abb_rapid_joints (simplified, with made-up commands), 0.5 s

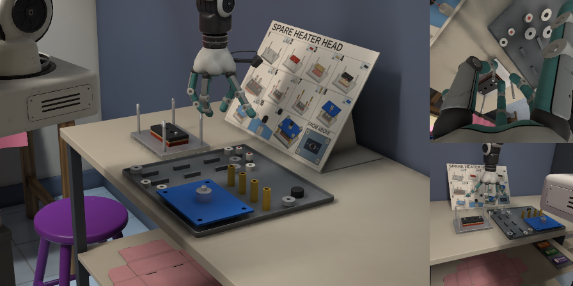R joints -8 42 100 1 38 -160, 600 80 116, -1 0 -100, -98 21 1, 34, tips 0 -24 147, 111 -36 131, 15 20 147, -15 21 147, -111 -36 131. Torso joints 779. Base. Camera -484 -1125 645, 63 69 -36, 74 -67 1
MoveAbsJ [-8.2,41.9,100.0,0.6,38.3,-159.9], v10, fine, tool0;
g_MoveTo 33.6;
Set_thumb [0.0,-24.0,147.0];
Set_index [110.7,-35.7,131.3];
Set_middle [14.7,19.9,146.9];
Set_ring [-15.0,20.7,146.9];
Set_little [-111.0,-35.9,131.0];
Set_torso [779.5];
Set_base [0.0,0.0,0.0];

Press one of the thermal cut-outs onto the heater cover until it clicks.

MoveAbsJ [-1.9,48.9,95.3,-0.2,35.6,-165.6], v200, fine, tool0;
g_MoveTo 20.8;
Set_thumb [0.0,-17.5,146.0];
Set_index [113.0,-36.2,129.5];
Set_middle [10.7,14.0,145.9];
Set_ring [-10.6,14.9,145.9];
Set_little [-112.4,-36.6,128.6];
Set_base [0.0,0.1,0.0];
